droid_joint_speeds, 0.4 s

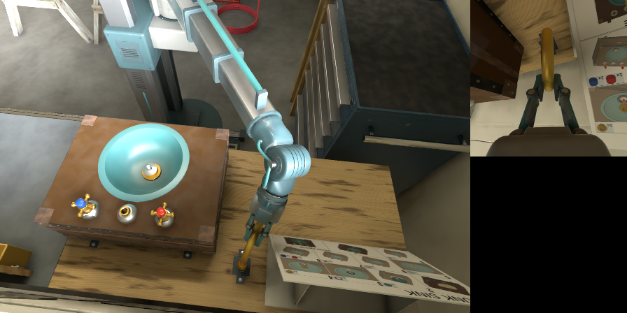R joints 60 91 176 176 -24 -72 54, 413 -813 160, -18 -48 -86, 94 -35 0, 17. Torso joints 632. Camera 362 -970 823, -3 49 -87, 99 11 3

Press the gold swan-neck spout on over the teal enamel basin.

[0.02, 0.23, 0.000, 0.000, 0.04, -0.20, -0.12, 1.00, 0.000]
